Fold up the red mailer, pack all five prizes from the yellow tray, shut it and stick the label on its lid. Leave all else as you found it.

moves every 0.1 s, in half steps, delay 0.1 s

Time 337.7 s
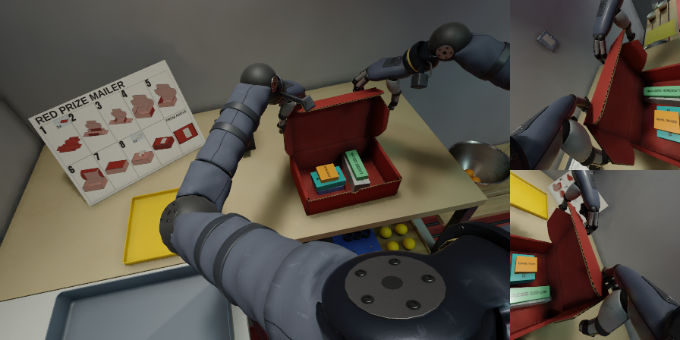C548 R561637419498599516416490553074t514503624i521591625m504591625r488592622l473591608e650613361 L508637410496599515442510419075t514498624i524408625m506408625r491460566l479461560e463605313

R482502474504498504500 L532502475504500496500t501500500
R482504474 L538504479504502496500
R490508473503498506500t501500500 L534508477506502497500t502499500
R499512464507496511500 L523514466511504493500
R504518458509496513500 L514522457511504489500t503497501r499500501
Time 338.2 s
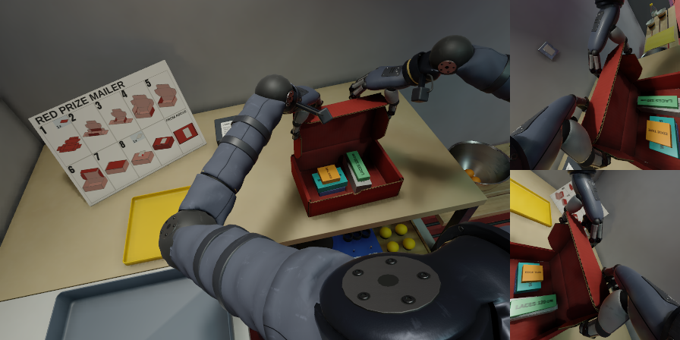C548 R558639411491598520416482550076t513500624i521592625m504591625r488592622l473591608e653617357 L516638403501597522441518422077t513500624i524408625m506408625r490460564l479461560e461610307

R506522458507496513500t503502501i500500501 L512530457511504491500t504497501r499500502e480520448
R507528462507496511500 L507536461511504491500t504496501
R507532466507496511500 L505544464509504491500r500500504
R507536468507494513500 L501550468509504491500t504495501i500501500r500501505
R506536472509494513500t501503501 L503548470509506489500t502495501r500500504
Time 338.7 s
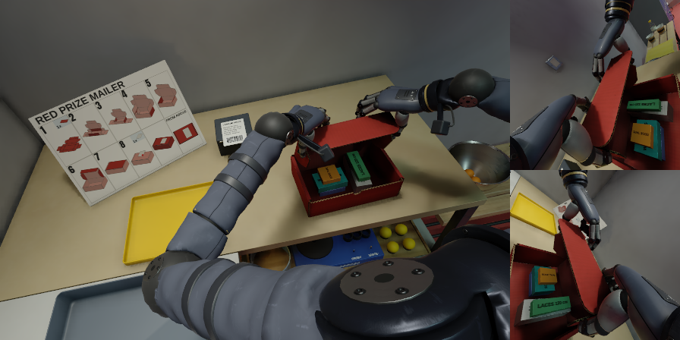C548 R560646400477594527417467545076t516501624i521592626m504591625r488592622l473591608e663623346 L519645392509594533440532427076t516499624i524408625m506408625r490460566l479461560e456615293

R508536473509494513500 L503538470511506489500r500500502
R508536473509494513500t500504500m500499500r500496500l500498501 L504540472513506489500
R508530481505496508500t499507500i500497500m500498500 L504532480511506491500t501498500r500500499
R505516492502498504500t499511500i500494500m500496500r500496500 L499518492
Ri500493500 Lt500498500
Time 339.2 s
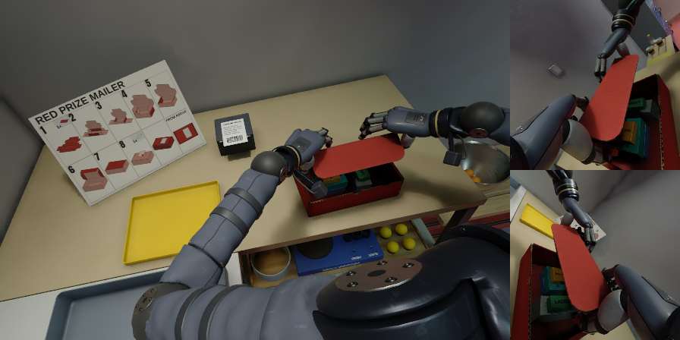C548 R561653395468589531419457539071t515506625i521592626m504590625r488588622l473590609e668626337 L520653387518589541439543433074t516497625i523407625m506408625r490460567l479461560e455617284

Rt500505500i500495500m500496500r500498500l500498500
Rt500501499m500497500r500496500l500496500 Lt500499500i501502501
Rt500499499r500496500l499498500 L502500500t500499500
R516484495498508500500i500498500m500501500r500499500l499500500 L500500500
R539454485496522502500t500502501m499500500r500501500l500502500 L494500499t499499500
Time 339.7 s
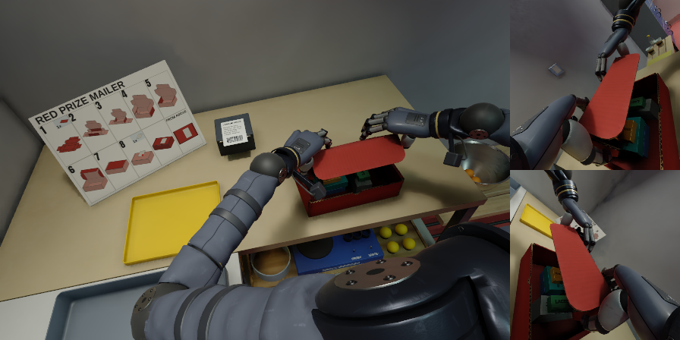C548 R561653395468589531419457540062t515510624i520590625m504585625r488584622l473586609e669626337 L520653387519589541439543433075t516498625i524408626m506408625r490460567l479461560e454617284

R544432476492544505500t500501501i500501500m500502500r500503500e504526454 L490500497i500502500
R535424471487566509500t500499500i500499500m500501500l501502500 L490502495i500503500
R496434472487566509500t500495500i501500500m500503500r500504500l500501500 L492502497
R448456471490548505500t500495499m500502500l500502500 Li500504500
R410476474494526501500t500496500l500502499 Li500505500
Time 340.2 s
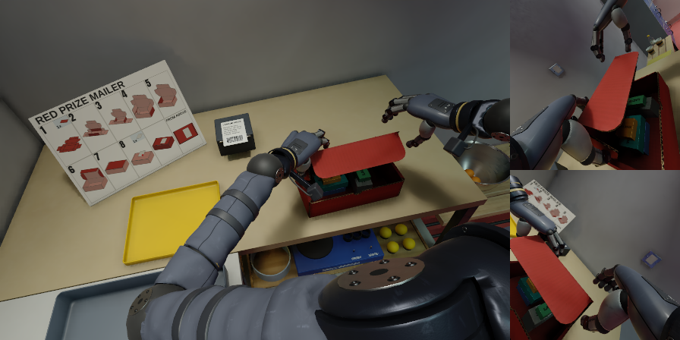C548 R565635387478591535452459577066t515508625i521588625m504588625r488589622l473589609e654640327 L518653386519589541439543433075t515498624i524406625m506408625r490460567l479461560e453616283

R394488477 L498502500
R409508486t500498500e413512510 Li500505500
R438528499t500499500l499503499e454506502
R466532503e480506494 L482496504498500502500t500501500
R486522501e497504494 L452488516496498502500i500505500m500501500
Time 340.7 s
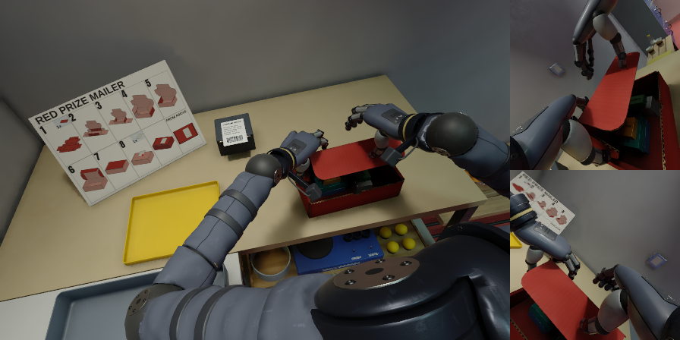C548 R545639385480592535455460580069t514505625i521588625m504589625r488589622l473588609e633644328 L516653387518590540439542433073t515497625i524410625m506408625r490460567l479461560e452615283

R498514502 L443500537486490503500t500497500i500503500m500502500r500500499
R500512502 L453526556473480506500t501500500i500499500m500501500
R500512502 L470544568465476507500t500498500i500500501m500501500
R502512502 L476552570463476507500t501500500i500499500m500501500
R502510502t501501500 L485558555471480508500t500498500i500501500m500502500
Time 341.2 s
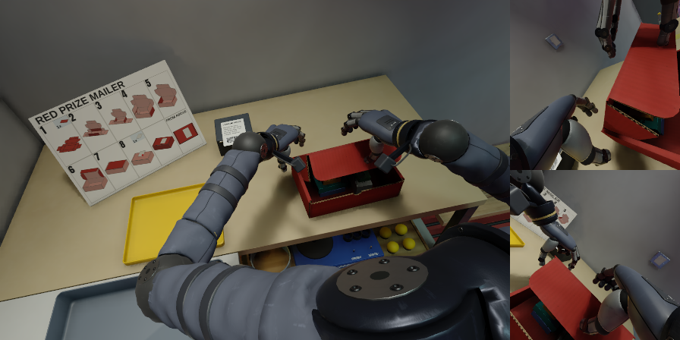C548 R544642385480592535455460580069t515505625i521588625m504589625r488589622l473589609e634645327 L504661401509598519450521416070t515496625i524412626m506410625r490460566l479461560e458614298

L497568532482486504500t500493500i500503500m500504500r500500498l500500498
L507566509492492503500t500498500i500501500m500501500r501500500l500500499
L511558491t500501500i500499500r500500501l500500501
L507538489r500500501l500500501
L505516494
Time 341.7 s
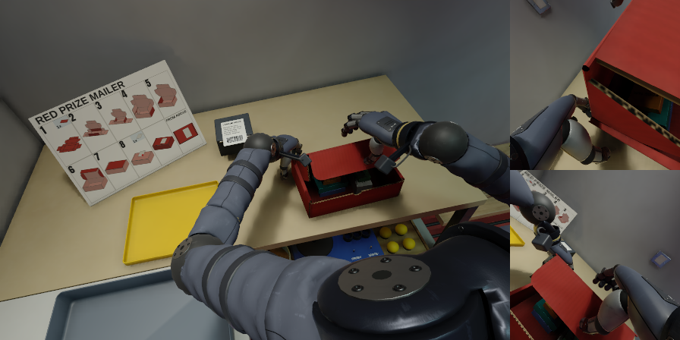C548 R544642385480592535455460580068t515506625i521588625m504589625r488589622l473589609e634645327 L505677403505599510456512411067t515494625i524412625m506412625r490460566l479461560e465619303

R500500500 Li500499500
Rt500499499
hold
hold
hold
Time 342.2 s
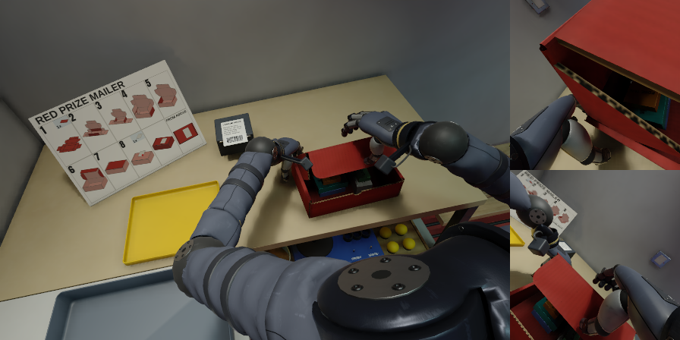C548 R544642385480592535455460580069t515505624i521588625m504589625r488589622l473589609e634645327 L505677403505599511456512411068t515495625i524412625m506412625r490460566l478461559e465619303

Rt499500501
R500502502
hold
hold
R500504500498500500500
R498520498491500493500t500501500
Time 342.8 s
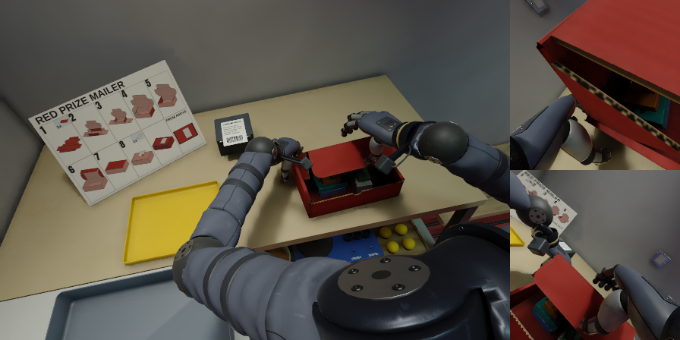C548 R544642385480592535455460580069t515504625i521588625m504589625r488589622l473589609e634645327 L505677403505599511456512411068t515495625i524412625m506412625r490460566l478461559e465619303

R496536498481500488500t500504500i500497500m500496500r500496500l499499500
R496542500481500490500i500498500m500499500
R498540502487500493500t500509500i499495500m500497500r500494500l499497500
R502538500496500498500t501507500i500495500m500499500l499499499
R504536498506500503500i500494500r500497500l499500499
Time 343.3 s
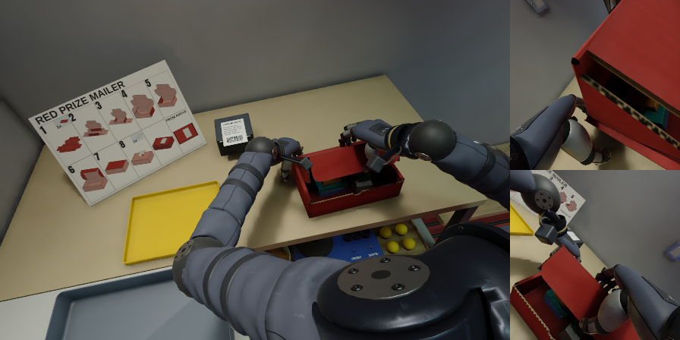C548 R544651384487597523452474584065t515507625i521589625m504586625r488584622l473583611e632645327 L505677403505599511456512411068t515495625i524412625m506412625r490460566l478461559e465619303

R507536493513502507500t500504500i500494500m500499500l499502498
R507536487517502510500t499504500 L500500500
R507538485517500508500
R509536485512500505500t499503500i500497500l500501500
R519524486489500493500t500501500i500499500l500499501e516498501
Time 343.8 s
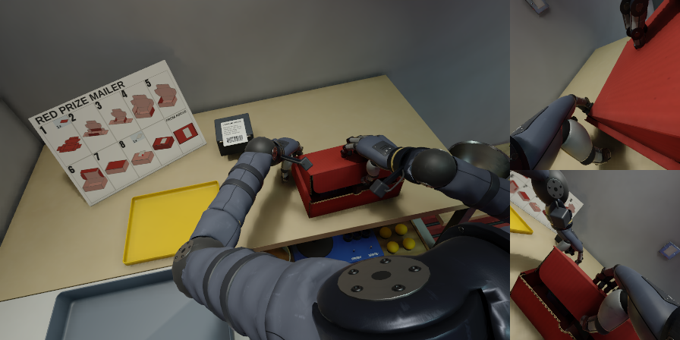C548 R545660381480592535455460580063t516509625i521587625m504586625r488582622l472584609e639648316 L505677403505599511456512411068t515495625i524412625m506412625r490460566l478461559e465619303

R529510485468500481500t500499500i500501500m500501500r500501500l501496502
R528508480468500481500t500497500i500502500m500501500r500503500l500500501
R520514476477498488500t500499500i500501500m500499500r500501500 L494498501
R514522475488500495500t500498500i500501500m500499500r500502500l500503500 L462492497
R510528475t500495500i500504500m500502500r500505500l500505499 L430482492
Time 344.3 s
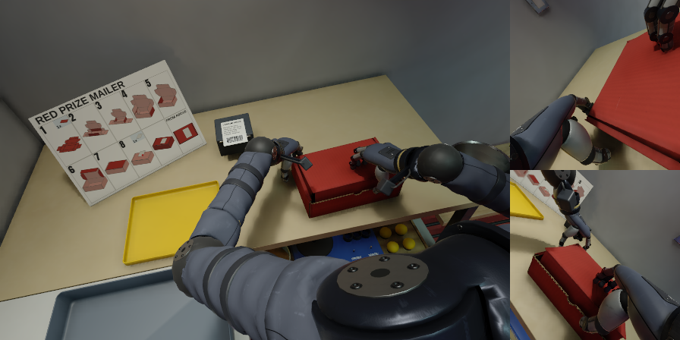C548 R551664376491598515452482586068t516507625i521589625m504590625r488584622l472584611e640647319 L503677403505599511456512411068t515495625i524412625m506412625r490460566l478461559e464618302

R506528476t500488500i500510500m500510500r500514500l501508497 L415470480
R503524484m500510500r500513500l499513495 L417458467e449464459
R501514492t499493500m501508500r500509500 L428444449
Rm501505500l499507497 L437434436
L442430433
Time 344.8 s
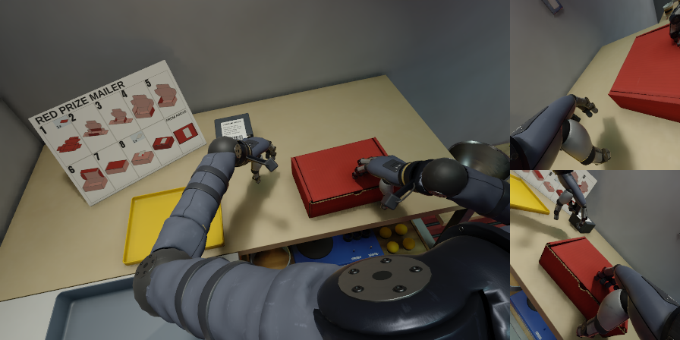C548 R553669371491598515452482586089t516495625i522599625m503599625r488598622l472596606e642647315 L484667395505599511456512411068t515495625i524412625m506412625r490460566l478461559e453611293

R500498502 L445434443502498498500t500497500i500504500m500504500
R505472507m501501501 L459460488525484494500t500496500i500505500m500505500
R513444513500496500500t500503500i499494501m500496501r500497500l500492503 L477486538549468492500t500492500i500505500m500505500
R523444534504478504500t500510500m500488501r500491500 L487498559557462491500t500496500i500505500m500505500
R531462557505460507500t500510499i500492500m499488500r500494500l501492503 L495496562557464491500t500495500i500507500m500507500
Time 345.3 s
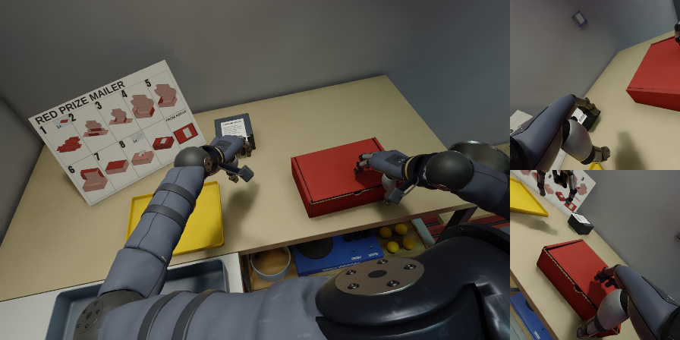C548 R554662373490598515449482584086t515497625i521596626m504600625r488597622l472595607e645645320 L470653391505593536471536411058t515490625i524417625m506416625r490460566l478461559e446608275

R534478573505448510500t500509500i500490500m500489500r500489500l501489502 L496498564559464491500t500495500i500503500m500507500
R531488579505440512500t500510500i500490500m500488500r500489500l500489501 L490506563561462491500t500493500i500503500m500503500r500500499
R526490575507442513500t500512500i500489500m500488500r500489500l500487500 L485526555553464491500t500500499i500502500m500501500r499500500
R518492566507448513500i500489500m500488500r500488500l500489500 L486544549543468494500t500494500i500505500m500505500r500500501
R515494560505450512500t500502500i500496500m500494500r500495500l500495500e525436558 L492552543534476497500t500496500i500505500m500505500r500500501
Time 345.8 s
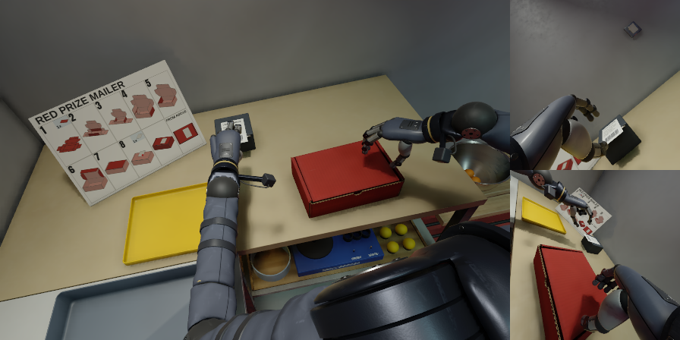C548 R561657390476596513419473552055t515512625i521583626m504582626r488582622l473579609e663630337 L468653408495566575500575434046t515484624i524422625m506423625r490460566l478461559e471636276

R513492559505452510500t500502500i500495500m500494500r500495500l500495500e502456548 L499560532518486498500i500505500m500505500
R511490557507452511500t500503500i500494500m500494500r500494500l500495500 L500564522t500496500i500505500m500504500
R507492539505464510500t500504500m500494500 L501548512502498500500t500496500i500504500
R501494516t500505500i500494500m500494500r500494500l500495500 L500520504t500498500i500501500m500501500
Rt500505500i500494500m500494500r500494500l500495500 Lt501486497i499507498m500507498r500500498l500500499
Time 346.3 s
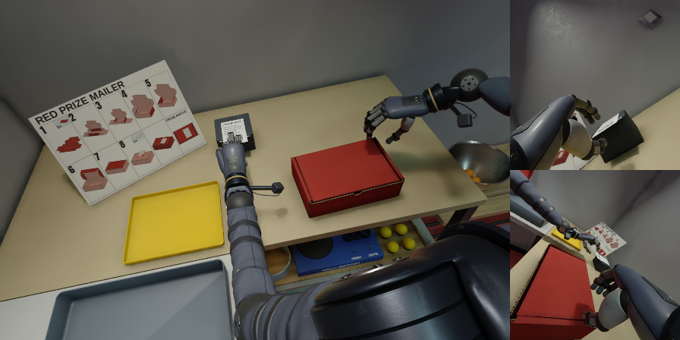C548 R564655405463593504408463511037t515519625i521571626m504570626r488571622l473569609e663620349 L466667416487553584508585448032t515477624i524430625m506430625r490460566l478461559e486641288

Rt500505500i500494500m500494500r500494500l500495500 L502498498t500499500i500501500m500501500r500500499l501500500
Rt500506500i500494500m500494500r500494500l500495500 Lt500493498i500504499m500504499r500500499l501500499
Rt500506500i500494500m500494500r500494500l500495500 Lt499505501i500497501m500497501r500500501l500500501
Rt500506500i500494500m500494500r500494500l500495500
Rt500506500i500493500m500494500r500494500l500495500 L500502502l500500501
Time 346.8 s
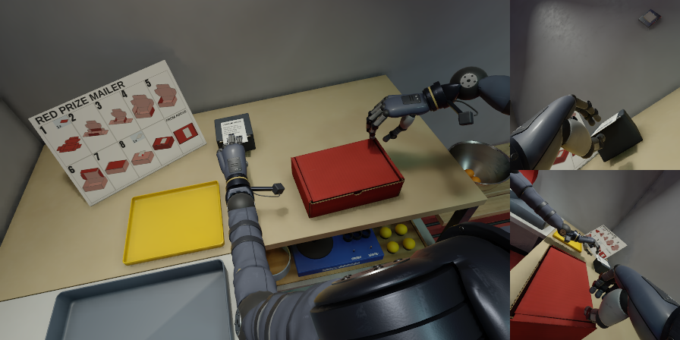C548 R564655405463593504408463511020t515527625i521562626m504561626r488561622l473561609e663620349 L466667416487553584508585448024t515472623i524433625m506433625r490460566l479461559e486641288

Rt500506500i500493500m500494500r500494500l500495500
Rt500506500i500493500m500494500r500494500l500495500
Rt500506499i500493499m500494499r500494499l500496500
Rt500506499l500497500
Rt500506500 L500502504t500499500
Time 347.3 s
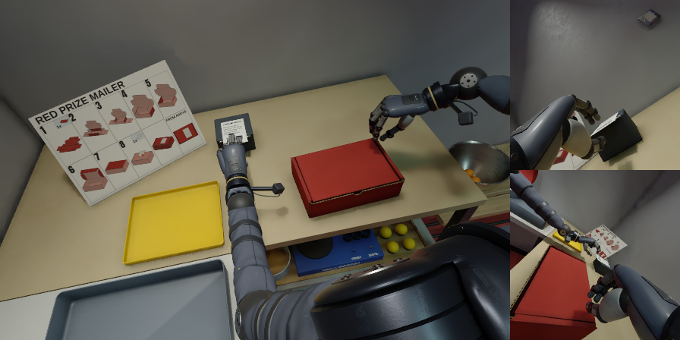C548 R564655405463593504408463511001t515536624i521552626m504551625r488552622l473554609e663620349 L466668416487553584508585448029t515475624i523431625m506431625r490460566l479461560e486641289

Rr500499500 L498510518i500501500m500501500
Rt500504500 L495516532
Rt500505498i500497499m500499499 L495514536t500495499i500503499m500502499r500500499l500500499
Rt501515494i499491497m500496498 L495508534t500499500i501500500m499500500r500500499l501500500
Rt503526488i498485494m500493497 L495502532t500496500i500502500m500502500l500500499
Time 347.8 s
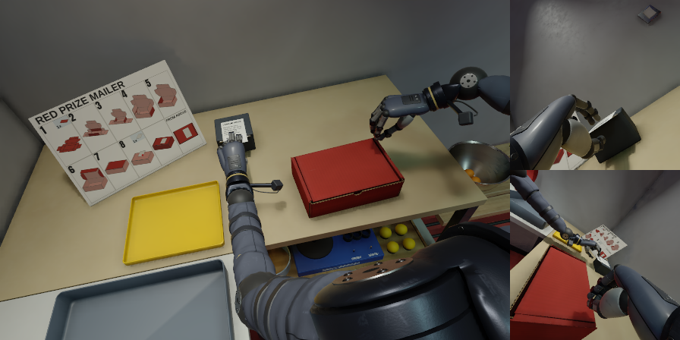C548 R564655405463593504408463511000t515541624i521551625m504550625r488551621l473553609e663620349 L465671423487553584508585448024t515472624i523433625m506433625r490460566l479461559e487637299

Rt505532483i498481491m501492496 L496500528t501494499i500503500m500503500r500500497l500500497
L497498516t500502500i500501500m501500500r500500501l500500501
Rt506530484m501493496 L499500506i500499500r500500501l500500501
Ri499480490 L500500500
Rt505528484
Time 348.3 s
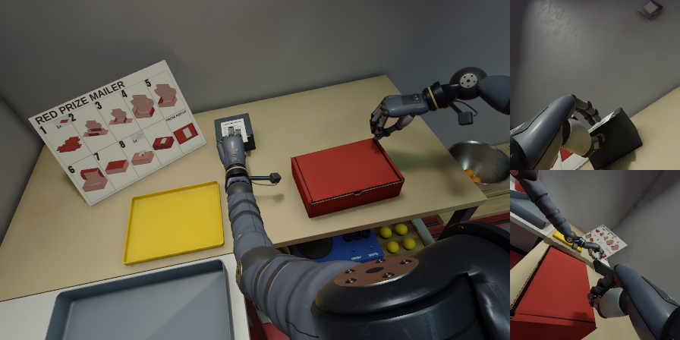C548 R564655405463593504408463511000t515546623i521551626m504548624r488551621l473553609e663620349 L464671428487553584508585448024t515472624i524434625m507433625r490460566l478461559e487634305

hold
Lt500496500i500504500m500504500
hold
Li500504500m499504500
Lt500497500i500504500m500505500
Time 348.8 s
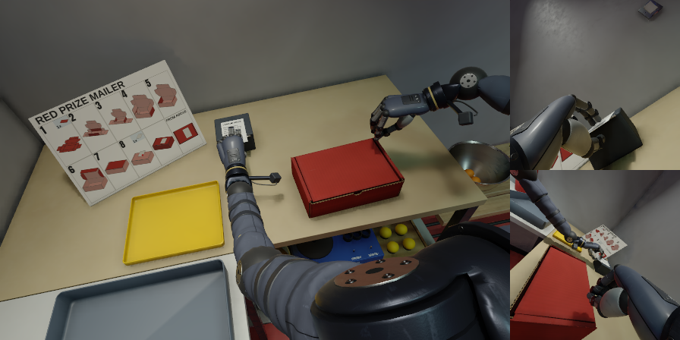C548 R564655405463593504408463511000t514547622i522551626m504548624r488551621l473553609e663620349 L464671428487553584508585448019t515470624i524436625m507436625r490460566l478461559e487634305

Li500504500
Lt500497500i500504500m500504500
Lt500497500i500505500m500505500
Lt500497500i500501500
Lt500497501i500499500m500499500
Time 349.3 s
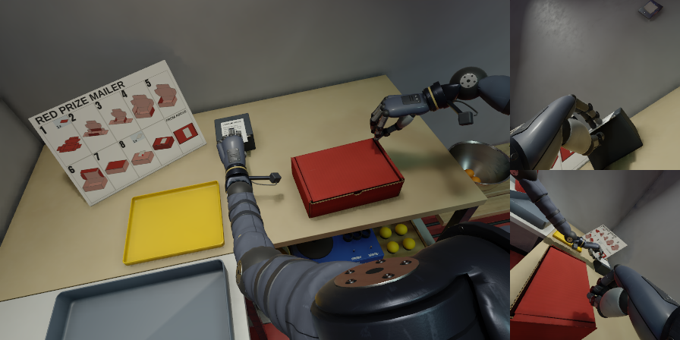C548 R564655404463593504408463511000t514547622i522551626m504548624r488551621l473553609e663620349 L464670428487553584508585448010t515466624i524441626m507441626r490460566l478461559e487634305

Lt500497501
Lt500496500i500499500
Lt500494500
Lt500494500
Lt500495500m500501500
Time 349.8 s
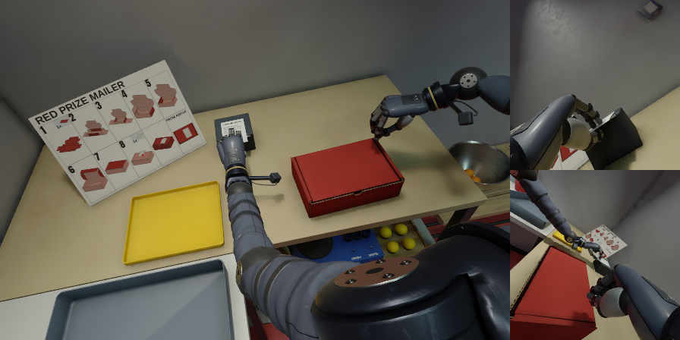C548 R564655404463593504408463511000t514547622i522551626m504548624r488551621l473553609e663620349 L464670428487553584508585448006t515461625i524440626m507440625r490460566l478461559e487634305

Lt500498498i500503499m500502499
Lt501493496i499505498m499505498r500499498l501500498
Lt501493496i499506498r500500497
Lt500493497i499506498m499506498l501500497
Lt501493498m500506498r500500497
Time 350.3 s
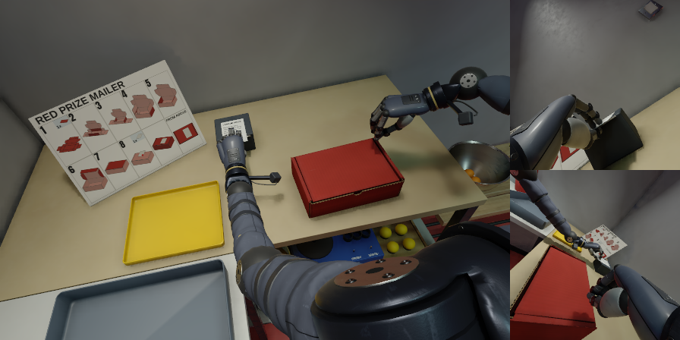C548 R564655405463593504408463511000t514547622i522551626m504548624r488551621l473553609e663620349 L464670428487553584508585448000t515456623i524441625m506441625r490460564l479461558e487634305

Lt501493498i499507499m500507498r500500497l501500497
Lr500500497
Li499506498r500500497l500499498
L500506500m500506497r500500497l500500498e486492501
Ll500499498e478488502
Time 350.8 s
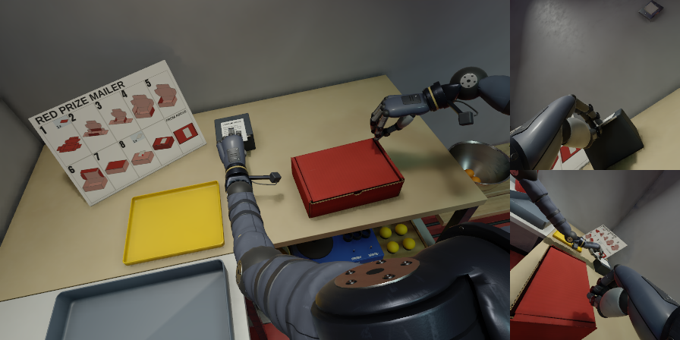C548 R564655404463593504408463511000t514547622i522551626m504548624r488551621l473553609e663620349 L464670428487552584508585448000t515456623i524442625m506442625r490460560l479460554e486633305

Lr500499498l500499498e478488502
Le480486502
Le482486502
Lt500493497r499499499l500499499e482486504
Le482484504
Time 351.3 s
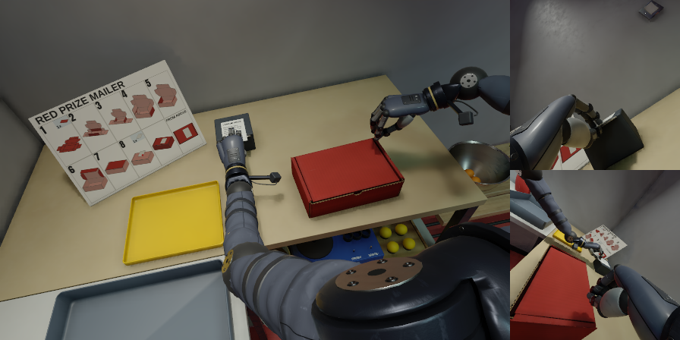C548 R564655404463593504408463511000t514547622i522551626m504548624r488551621l473553609e663620349 L464670428487552584508585448000t515456623i524442625m507441625r490459557l479459552e481629306

Le481482506
Lr500498499e481482508
Le483482509
Le487482509
hold
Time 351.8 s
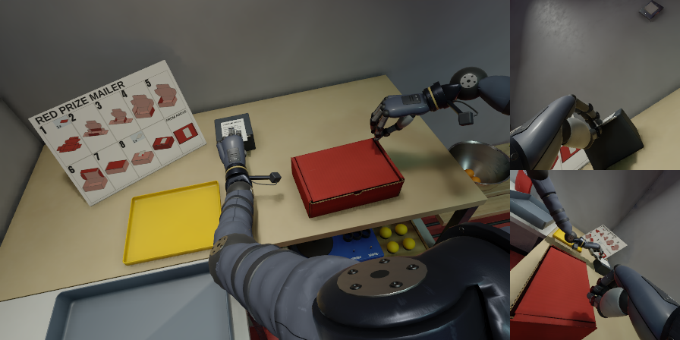C548 R564655404463593504408463511000t514547622i522551626m504548624r488551621l473553609e663620349 L464670428486552584508585448000t515456623i524442625m507442625r490457556l478458551e476624308

hold
hold
L501498486
L504486472
L505464464t500494498
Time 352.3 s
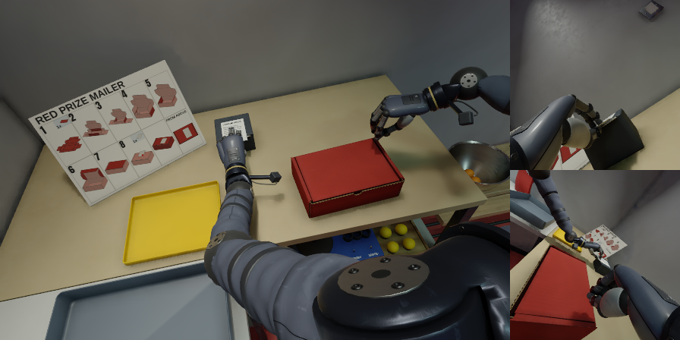C548 R564655405463593504408463511000t514547622i522551626m504548624r488551621l473553609e663620349 L465669427487553584508585448000t515456623i524443625m507442625r490457556l478458551e473625304

L503436464e451498437
L506420472e457494444
L516420477t501494498e468496449
L540430473e482506452
L567444464500500500500e494512457
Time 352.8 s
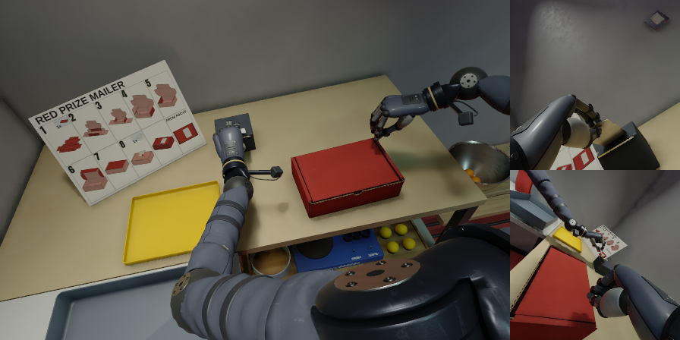C548 R564655404463593504408463511000t514547622i522551626m504548624r488551621l473553609e662620349 L467653419486553584509585448000t515456623i524444624m506444624r490457556l478458551e464625291

L590468460500498500500e507518468
L602488459
L608498461
L608500461500498500500
L608500461
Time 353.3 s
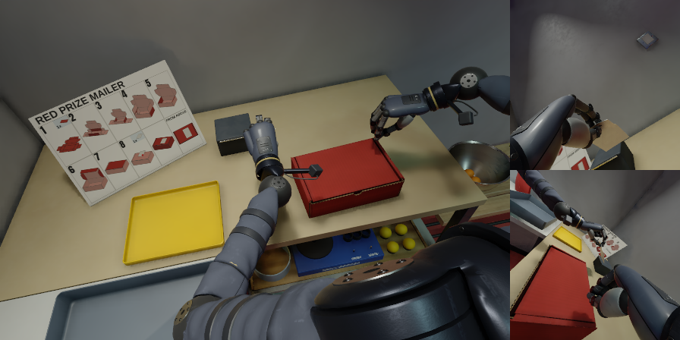C548 R564655405463593504408463511000t514547622i522551626m504548624r488551621l473553609e662620349 L494645407486553583509585447000t515456623i524444624m506444624r490457556l478458551e468632282

L608500459502498500500
L606498459
L606498459500498500500
L606498461
L608500461500498500500e562530503
